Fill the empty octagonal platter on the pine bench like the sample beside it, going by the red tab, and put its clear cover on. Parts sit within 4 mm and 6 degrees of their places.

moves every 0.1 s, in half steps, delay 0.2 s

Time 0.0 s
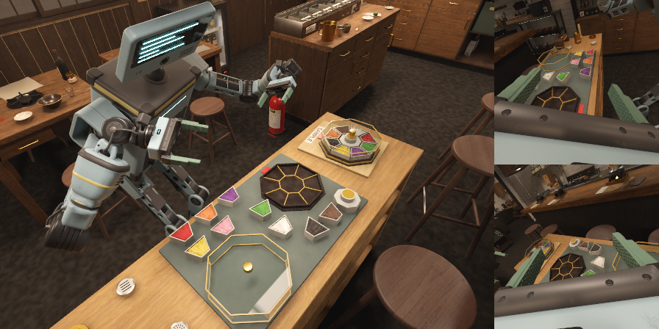C544 R465622391597522493490517402110e372662355 L516652488455523414425544550110e494684577

hold
L501498502500498500500
L507494506502496501500
L520486520506486502500
L536478534509472504500
L556470556513456507500
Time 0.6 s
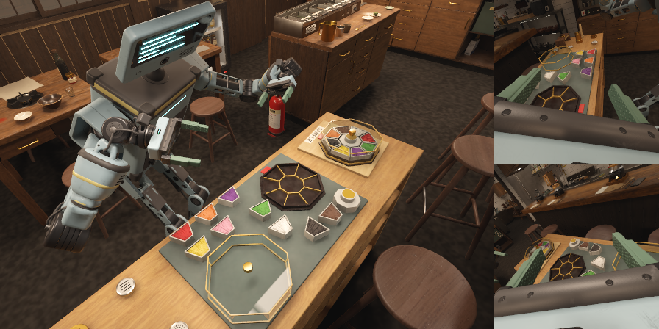C544 R465622391597522493490517402110e372662355 L518650490459524412423542548110e494683579

L572466573516444510500
L582464583517438513500
L585466586516436517500
L584466588516434519500
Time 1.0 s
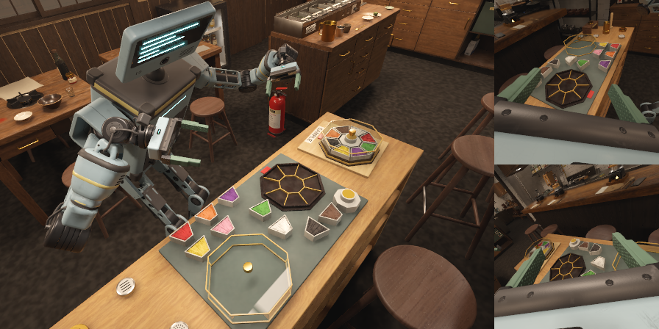C544 R465622392597521493490517402110e372662355 L532643505493533406407532518110e490674594

L584466590515434521500
L583466592511436521500
L583466594509436521500
L580466595507438522500
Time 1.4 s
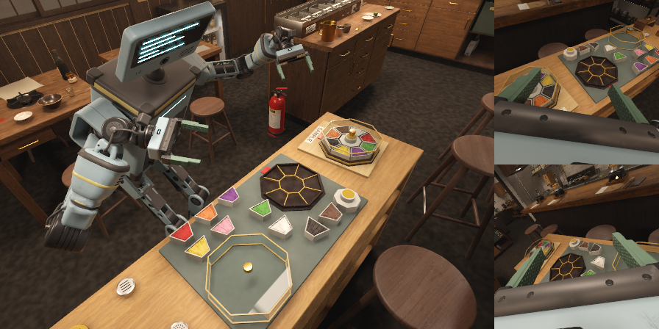C544 R465622391597521493490517402110e372662355 L551636524531544416405518475110e486661606

L579464595504440524500
L569466584503446521500
L557468569500456516500
L538476545499470510500
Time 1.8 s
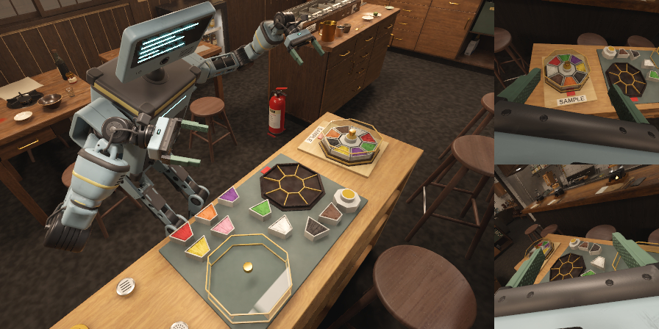C544 R465622391597522493490517402110e372662355 L567628544555554436423504437110e488652606

L521486524500482506500
L508494508
hold
L501500498500500500500
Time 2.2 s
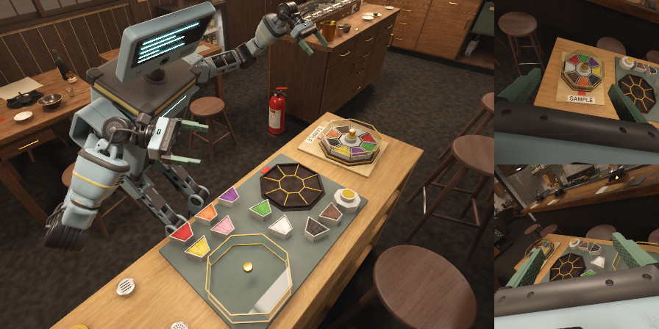C544 R465622391597522493490517402110e372662355 L573624551561557445433500426110e490649603

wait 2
L500500500
R502496499501502498500
R505490495502502494500e498496499
R510484492503504488500e490496497
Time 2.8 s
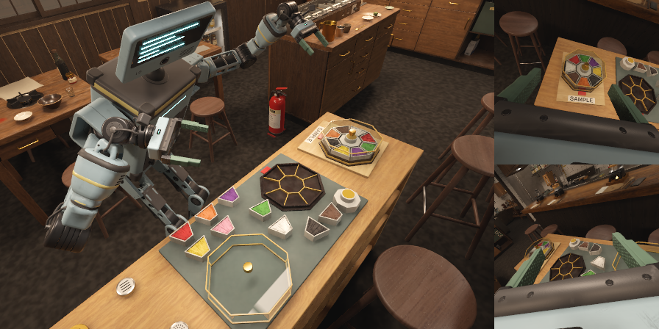C544 R465621391598521493489517402110e372662355 L573624551561557445433500426110e490649603

R513478489504504485500e490492499
R514470487505506483500e490488497
R516464486504506478500e488486497
R516460488503504474500e486486498
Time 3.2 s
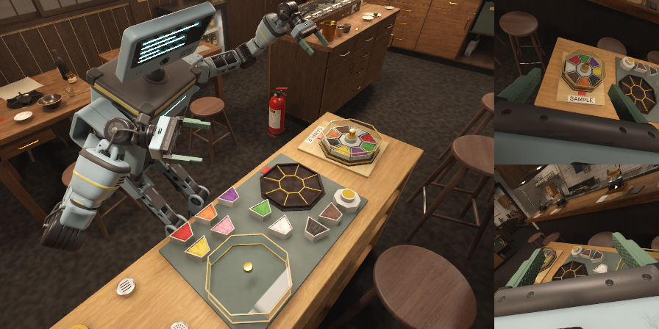C544 R468617389599511490488521403110e370661355 L573624551561557445433500426110e490649603

R516458488503502472500e482486497
R513456491502500469500e484482500
R512456495500498469500e484480500
R508458500495494470500e478482498
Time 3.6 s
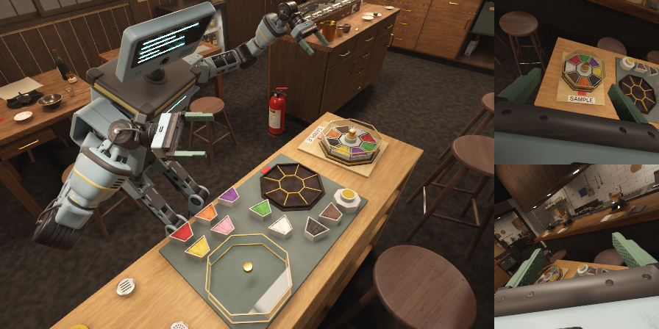C544 R471608387599491488491525404110e367657354 L573625551561557445433500426110e490649603

R507464506493490471500e477480500
R505472514491486473500e473480499
R503482521487482478500e475476502
R501498527484478483500e474478504
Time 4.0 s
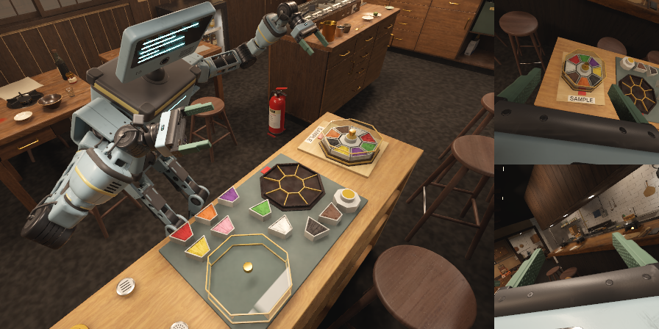C544 R473600388595470496503521402110e363653354 L573624551561557445433500426110e490649603

R498512532480476491500e470478505
R499532535478474498500e472480505
R497548534476472504500e470484505
R498566531474474514500e470482505
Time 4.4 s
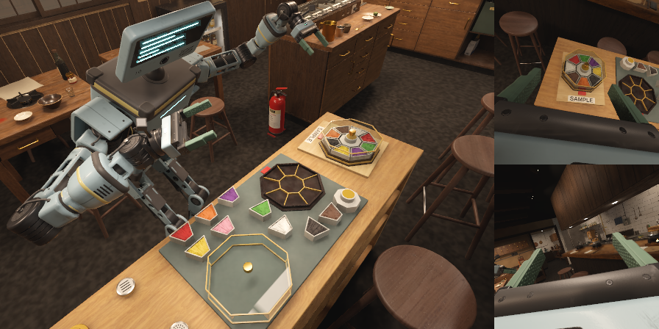C544 R473602394592464517521506402110e356648355 L573624551561557445433500426110e490648603

R496584524474476522500e469482506
R492594514476478527500
R488610505476482535500
R483614495477486540500
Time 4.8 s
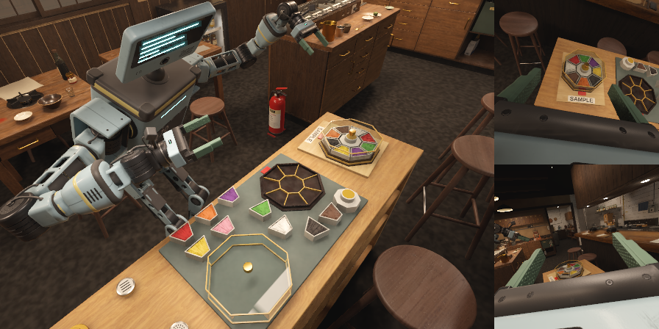C544 R472619399590482539538494408110e350645356 L573624551561557445433500426110e490649603

R477620484479490542500
R474620474481494542500
R471610470483498543500
R467604467485502542500
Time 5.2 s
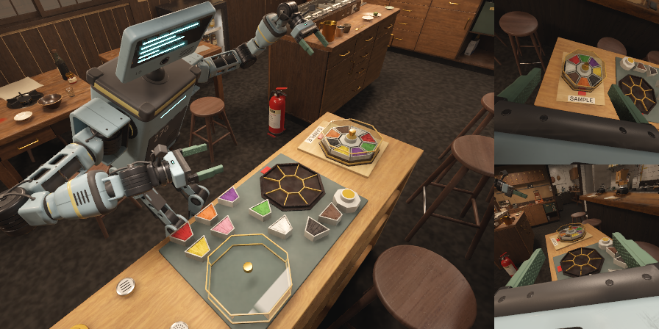C544 R467644397587515546548493412110e344642358 L573624551561557445433500426110e490649603

R466594464486504538500e480496507
R466580464487504534500e484498506
R468566465490506529500e484500504
R473554470492506523500e488498505
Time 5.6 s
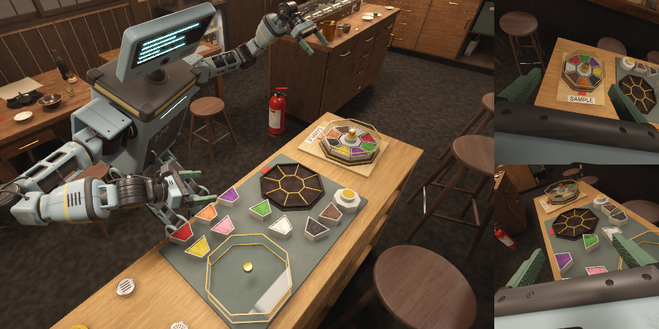C544 R460665389580544541547498412110e340641360 L573625551561557445433500426110e491649603

R477542477493504519500e491500504
R483528485495504513500
R492514492498502508500 L500500500
hold
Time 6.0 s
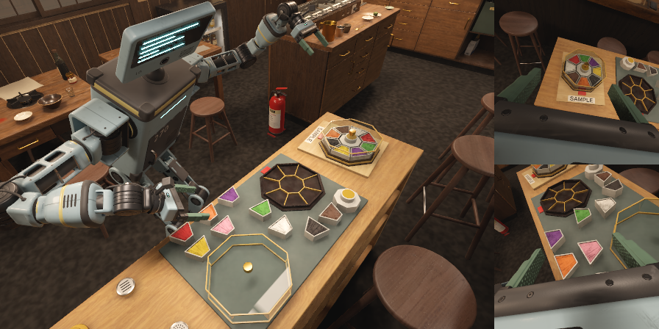C544 R455674384574556536544500410110e337641361 L573625551561557445433500426110e490649603

R500500500500500500500
hold
hold
B502501502
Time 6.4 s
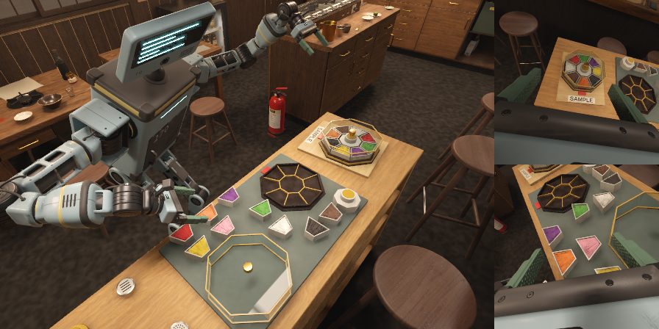C544 R455675384574557536544500410110e337641361 L573625551561557445433500426110e490649603

B512503512
B527508528
B540513543
B547516550
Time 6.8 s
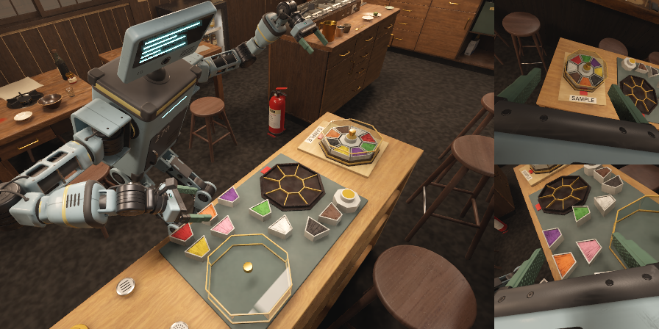C544 R463674386573557538547500412110e348641359 L574623557563557448436500423110e492649607

B545515549
B536511539
B520506522
hold
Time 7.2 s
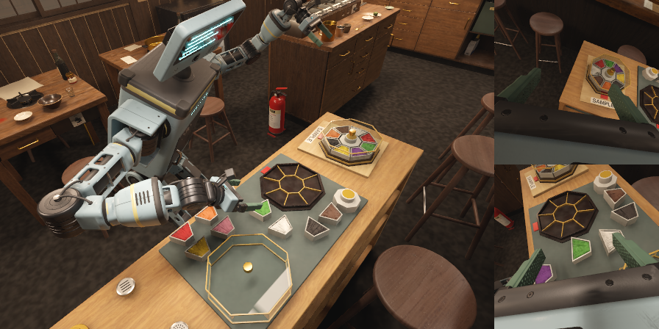C544 R500675397566558548559500419110e387641353 L587625582569558457447500415110e495649619

hold
hold
hold
hold
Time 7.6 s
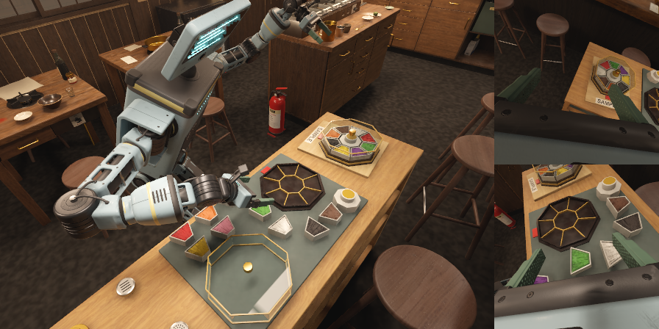C544 R501674397566557549560500420110e390641353 L585624584570557458448500414110e495649620

hold
hold
hold
hold
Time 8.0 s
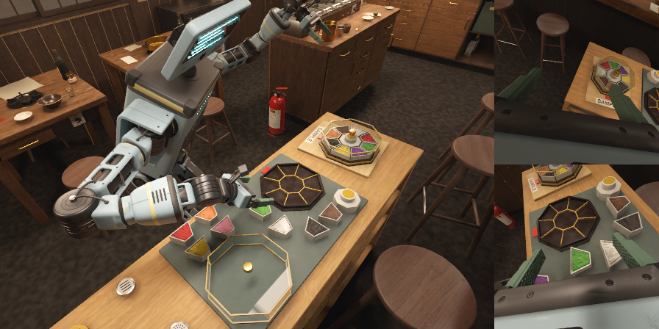C544 R501675397566557549560500420110e390641353 L586625584570557458448500414110e495649620

hold
R505506497499500502500
R510514494497500505500
R524536486490498514500
R541556476482496522500
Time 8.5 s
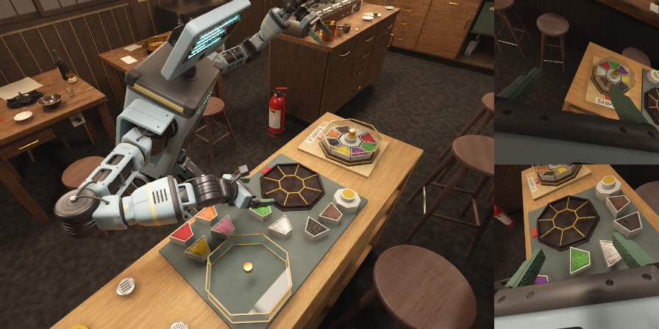C544 R502676397565559548560500420110e392641353 L586625584570557458448500414110e496649620

R559572466476494529500
R568578460473494532466
R563576463473494530500
R550564468477496525500
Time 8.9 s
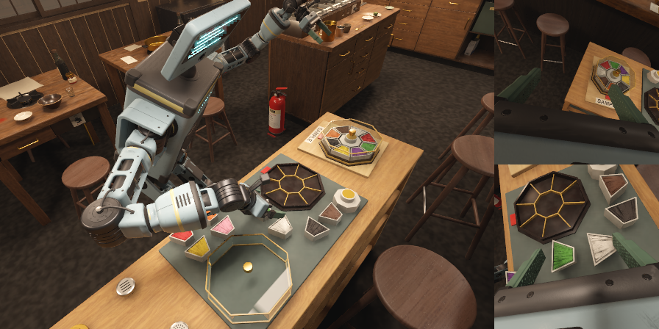C544 R514690390549577540563500422106e412650351 L586625584570557458448500414110e496649620

R530542479485498517500
R515520489492500508500
R505508495
hold
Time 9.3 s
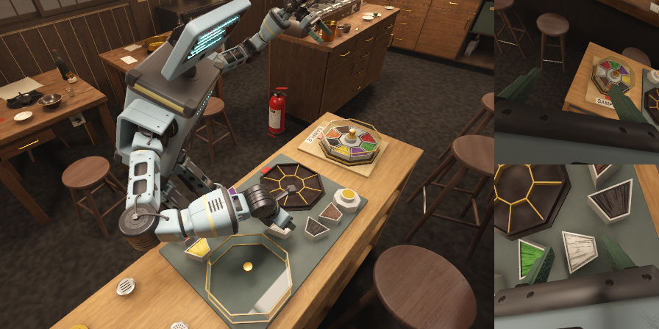C544 R521700385537587532565500424076e426655352 L586625584570557458448500414110e496649620

hold
hold
R498510499
R496520499
R496528499
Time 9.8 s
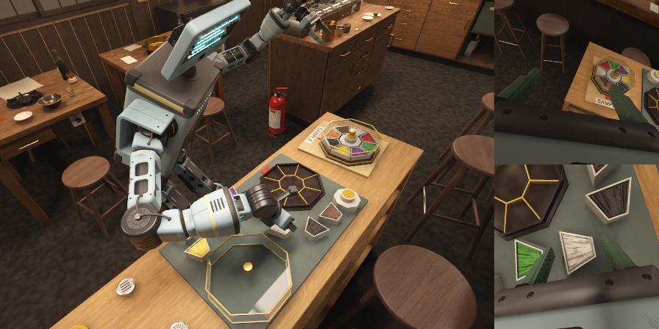C544 R521701385537587531564500424076e426655352 L586625584570557458448500414110e496649620

R498530499
R500528500
R500524500
R500514500
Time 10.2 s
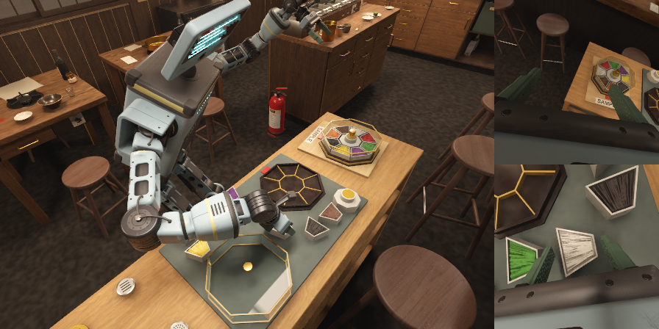C544 R521707385537587531564500424076e425657353 L586625584570557458448500414110e496649620

R500508500
hold
hold
R500500500499500502474
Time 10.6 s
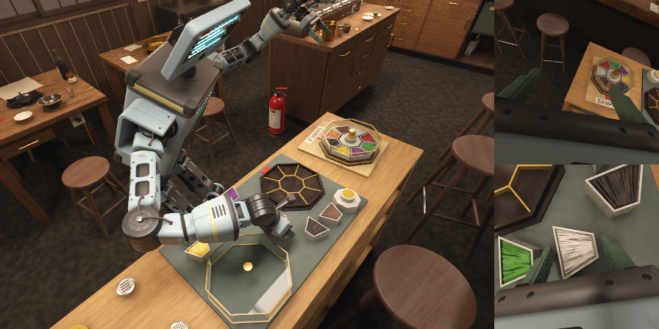C544 R521709385537587531564500424076e425658353 L586625584570557458448500414110e496649620

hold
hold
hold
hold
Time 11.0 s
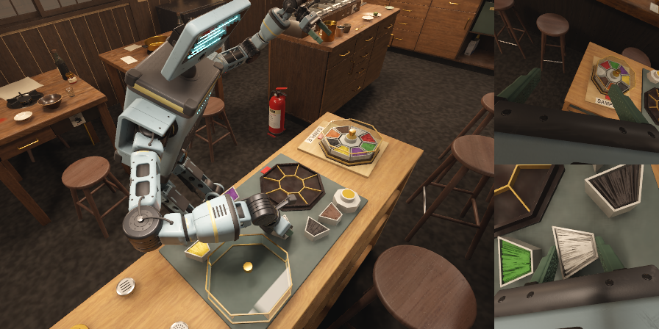C544 R521709385537588531564500424058e426658353 L586625584570557458448500414110e496649620

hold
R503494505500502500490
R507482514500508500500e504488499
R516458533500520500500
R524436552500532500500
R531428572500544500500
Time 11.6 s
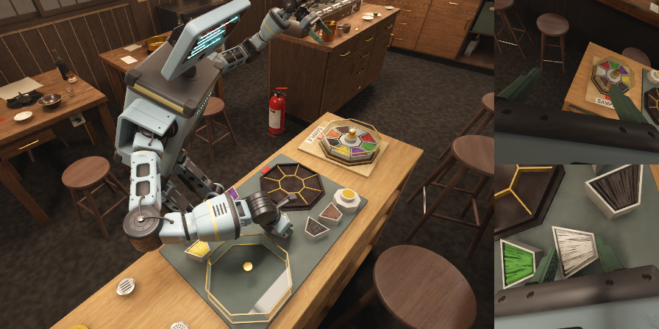C544 R522707387538588529561500421058e427656353 L586624584570557458448500414110e495649620

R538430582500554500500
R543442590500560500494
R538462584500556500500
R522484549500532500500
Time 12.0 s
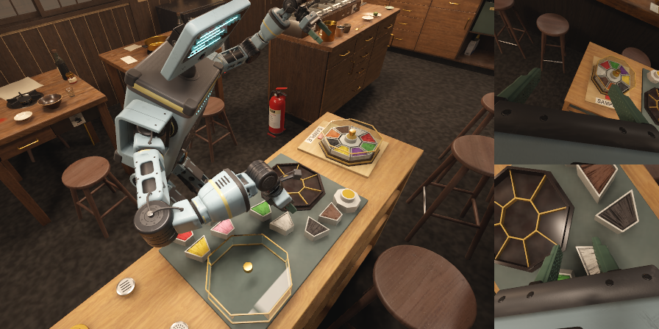C544 R529692403546588515530500405048e442655357 L586625584570557458448500414110e495649620

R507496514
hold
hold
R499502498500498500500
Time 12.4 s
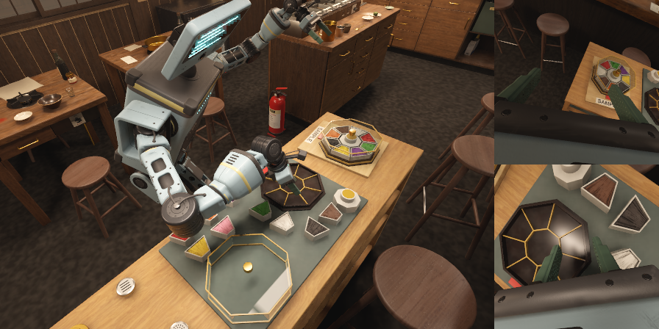C544 R533688412548588505511500401050e449655360 L586625584570557458448500414110e495649620

R496506491501494498500
R489514472501482496500
R480524451502470492500
R472530433504460491500
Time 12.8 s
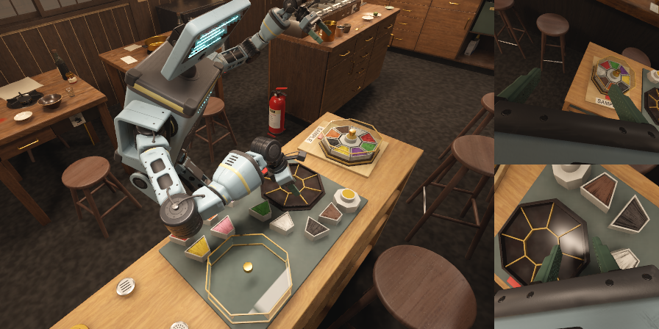C544 R533689410549587507515500401050e445655358 L586625584570557458448500414110e495649620

R466532425505452489526
R467530429505454489500
R473526439504460491500
R483518461503474495500
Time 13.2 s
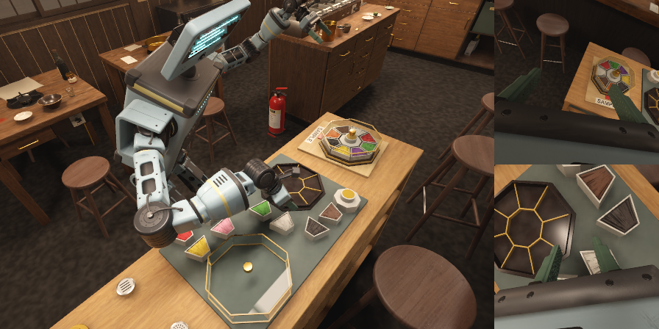C544 R526696396550583524544500410060e427655353 L586625584570557458448500414110e495649620

R491512479501486496500
hold
hold
hold
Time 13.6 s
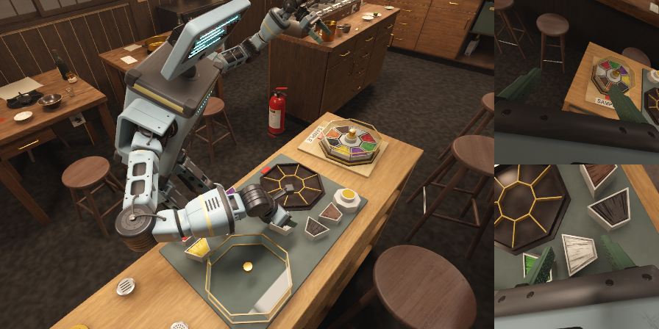C544 R523699388548581534558500419076e422655352 L586625584570557458448500414110e495649620

R502510501
R502522501
R502530501
R500534500
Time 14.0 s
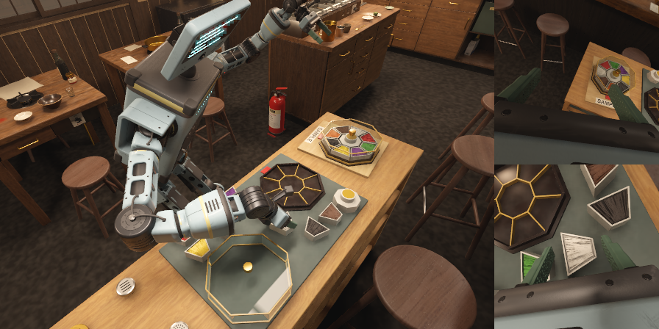C544 R523701389548581534558500419076e422656352 L586625584570557458448500414110e495649620

R499532502
R499524502
R500516500
R500508500
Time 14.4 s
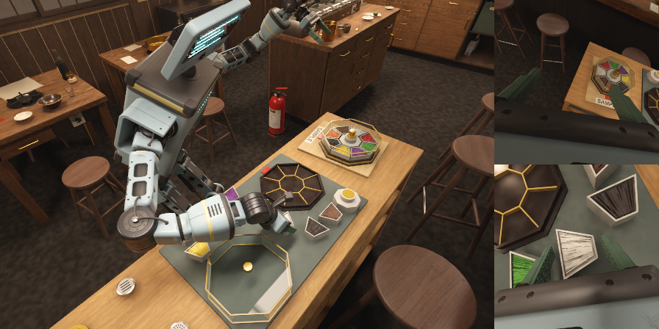C544 R523708389548581534558500419076e422658352 L586625584570557458448500414110e495649620

R500504500
hold
R500500500500500500474
hold
